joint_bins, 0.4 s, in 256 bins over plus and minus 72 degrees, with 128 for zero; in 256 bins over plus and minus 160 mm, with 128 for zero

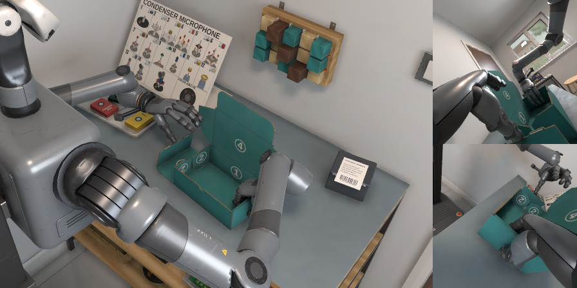R joints 22 54 -29 98 91 -76 -68, 500 -232 28, 0 -1 -100, -7 100 -1, 3, tips 17 41 121, 25 62 122, 6 60 124, -14 59 120. L joints 14 38 -19 100 124 -55 -79, 516 46 137, 14 -78 -61, -11 60 -79, 96, tips 18 10 123, 29 -104 124, 6 -107 124, -18 -107 121. Torso joints 682. Camera -245 -700 1059, 58 47 -67, 67 -74 7

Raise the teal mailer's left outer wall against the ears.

128 128 128 128 128 128 128 0 128 128 128 128 128 128 128 128 128 128 130 129 127 120 127 115 127 122 116 255 128 129 128 128 128 128 128 128 128 128 128 128 128
